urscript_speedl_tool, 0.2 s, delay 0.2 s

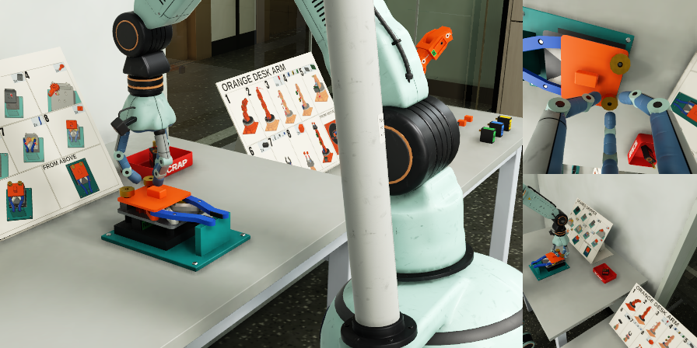R -191 501 1317, 1 100 1, -62 0 79, 31, tips 0 -23 146, 20 12 147, -20 12 147. Base. Camera 1443, 0 35 94, 100 -1 0

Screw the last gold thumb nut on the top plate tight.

speedl(in_tool([0.000, 0.000, 0.000, 0.04, 0.02, -2.26]), a=5)
rq_move(199)
set_thumb([0.000, 0.000, 0.000])
set_index([0.000, 0.000, 0.000])
set_middle([0.000, 0.000, 0.000])
set_base([0.000, 0.000, 0.00])
